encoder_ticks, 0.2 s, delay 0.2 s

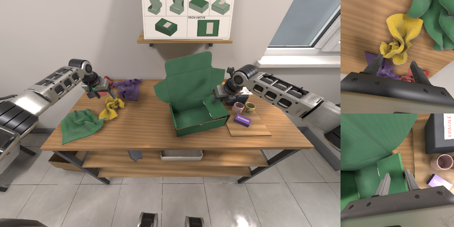R joints 66 38 -69 79 60 -68 -155, 604 -206 124, 41 11 -91, 24 -97 -1, 40. L joints 62 40 -53 52 60 -73 10, 619 401 106, 31 2 -95, -8 100 0, 75. Torso joints 435. Base. Head 4 47. Camera 119 6 528, 68 5 -73, 7 -100 0
2794,2475,1262,2945,2731,1270,288,40,2759,2506,1443,2640,2727,1216,2157,75,435,0,0,2048,2093,2583

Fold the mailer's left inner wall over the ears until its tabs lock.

2797,2474,1263,2944,2732,1266,287,40,2759,2506,1443,2639,2727,1216,2157,75,435,0,0,2048,2094,2581
